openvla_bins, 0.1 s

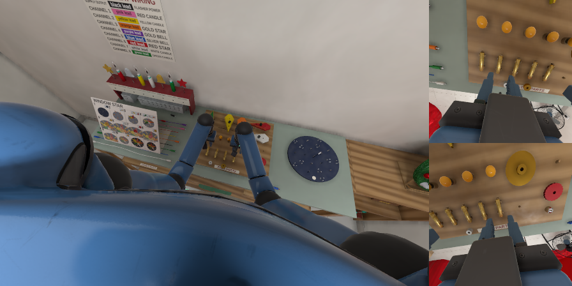R 134 41 877, 0 45 89, 96 24 -12, 32. L -41 0 899, 0 45 89, 96 24 -12, 31. Base. Camera 926, 0 -45 -89

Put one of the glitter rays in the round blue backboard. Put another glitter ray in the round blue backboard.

128 131 135 128 128 128 86 128 131 135 128 128 128 85 128 128 128
